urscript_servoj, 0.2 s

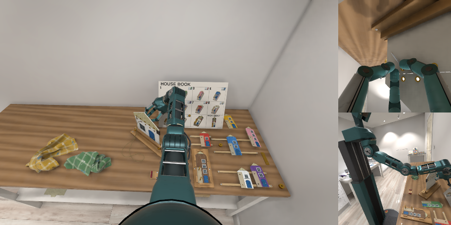R joints 2 51 51 32 -76 -152, 650 137 152, -20 72 -66, -92 10 38, 8, tips 0 -9 152, 17 10 153, -8 5 153. Torso joints 680. Base. Camera 110 1 755, 69 2 -72, 2 -100 0
servoj([0.0417, 0.8966, 0.8935, 0.5500, -1.3237, -2.6605])
rq_move(241)
set_thumb([0.000, -0.009, 0.152])
set_index([0.017, 0.010, 0.153])
set_middle([-0.008, 0.005, 0.153])
set_torso([0.680])
set_base([0.000, 0.000, 0.0000])

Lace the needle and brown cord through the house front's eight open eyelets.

servoj([0.0239, 0.9357, 0.7774, 0.5811, -1.2815, -2.7436])
set_thumb([0.000, -0.009, 0.153])
set_index([0.016, 0.010, 0.153])
set_middle([-0.008, 0.004, 0.153])
set_base([0.000, 0.000, -0.0003])
